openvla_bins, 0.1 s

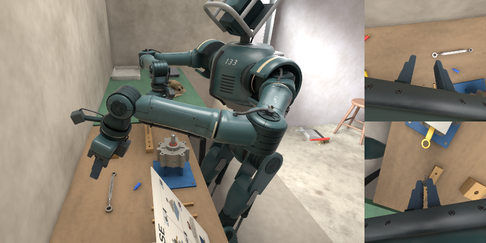R -94 -17 998, -2 89 45, -65 33 -69, 9. L -212 120 602, -42 77 47, 18 -44 88, 38. Base. Camera 598, 2 -90 -44

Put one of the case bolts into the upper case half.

133 127 121 129 98 113 0 128 128 128 128 128 128 87 128 128 128
